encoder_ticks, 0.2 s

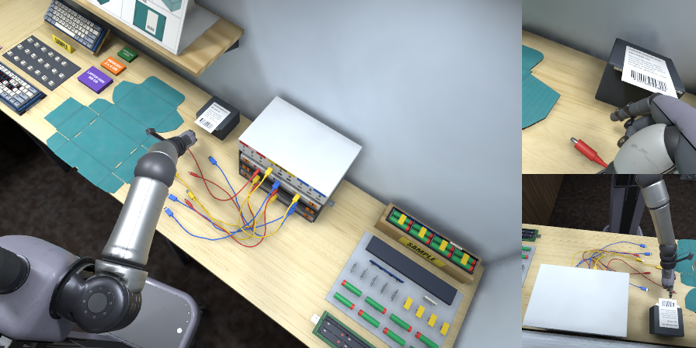R joints 97 -8 19 66 48 24 -11, 636 28 39, 22 41 -88, 88 -48 0, 56, tips 15 -7 104, 13 87 104, 5 37 62, -8 34 56. Torso joints 834. Base. Camera 81 -424 1130, 44 12 -89, 36 -93 5
3154,1953,2260,2805,2589,2319,1921,56,15,-7,104,13,87,104,5,37,62,-8,34,56,834,0,0,2048

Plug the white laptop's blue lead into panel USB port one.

3154,1953,2260,2805,2589,2319,1921,61,12,-11,103,13,89,104,5,37,62,-8,34,56,834,0,0,2048
